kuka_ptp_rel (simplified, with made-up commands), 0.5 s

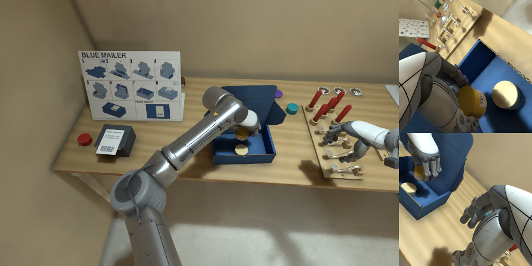R joints 108 67 -115 129 45 -36 89, 611 -116 196, 4 12 -99, 91 39 9, 48, tips 13 19 134, 25 83 135, 7 83 135, -12 83 132. L joints 61 45 -48 88 90 -65 -49, 737 145 94, 26 0 -97, -1 100 0, 44, tips 14 -20 134, 25 -81 136, 7 -80 135, -11 -74 131. Torso joints 597. Base. Camera 253 273 743, 59 5 -81, 7 -100 -1

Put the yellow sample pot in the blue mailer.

R: PTP_REL {A1 0.02, A2 0.08, A3 0.02, A4 0.13, A5 -0.08, A6 -0.07, A7 0.06}
R: GRIP(47.6)
L: PTP_REL {A1 -3.07, A2 -2.85, A3 -2.54, A4 -4.72, A5 -1.34, A6 4.40, A7 -4.81}
L: GRIP(29.2)
L: SET_thumb({thumb_x 0.0, thumb_y -1.3, thumb_z -0.1})
